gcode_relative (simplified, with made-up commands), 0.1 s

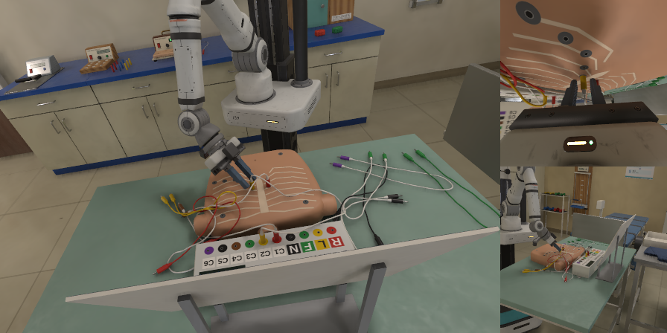R 499 170 866, 11 69 -72, -99 16 0, 24. Base. Camera 992 486 1374, -67 -41 -62, -42 90 -14

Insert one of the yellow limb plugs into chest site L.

G91 G1 X-2.2 Y-15.4 Z15.8
